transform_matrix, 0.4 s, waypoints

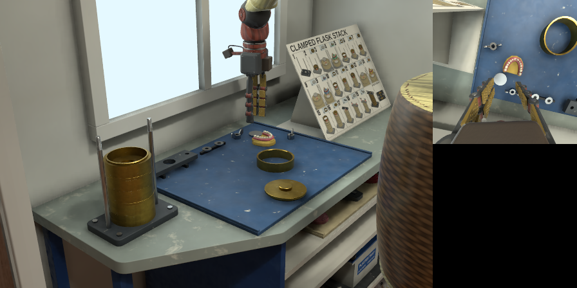R 742 -205 86, 0 1 -100, -38 93 1, 54. Base. Camera -200 819 568, 68 -63 -38, -69 -73 -3
matrix: -0.925 -0.379 -0.002 0.742 -0.379 0.925 0.009 -0.205 -0.001 0.009 -1.000 0.086; gripper: 0.054
base: 0.000 0.000 0.000

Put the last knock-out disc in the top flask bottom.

matrix: -0.938 -0.347 0.009 0.746 -0.347 0.938 -0.002 -0.220 -0.007 -0.005 -1.000 0.070
